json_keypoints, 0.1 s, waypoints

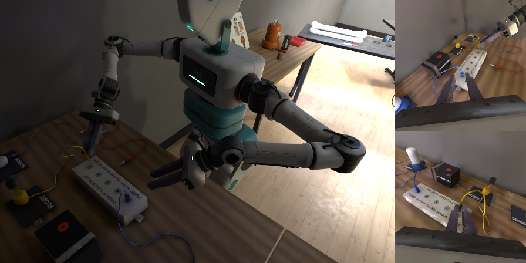R 589 -56 121, 61 49 -63, 61 -79 -2, 11. L 481 231 178, 63 -53 -57, -64 -76 0, 32. Base. Camera 701 661 762, -51 -58 -63, -79 61 7
{"right": {"points": [515.5, -114.9, 196.2, 579.1, -44.1, 121.5, 598.3, -68.9, 120.9]}, "left": {"points": [405.6, 294.4, 246.5, 463.9, 210.6, 178.1, 497.6, 250.7, 177.9]}, "base": [0.0, 0.0, 0.000]}

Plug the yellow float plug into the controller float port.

{"right": {"points": [512.7, -116.0, 174.4, 582.6, -47.1, 104.7, 595.3, -63.0, 104.7]}, "left": {"points": [405.1, 292.9, 246.4, 464.1, 210.0, 177.5, 497.6, 250.3, 177.7]}}
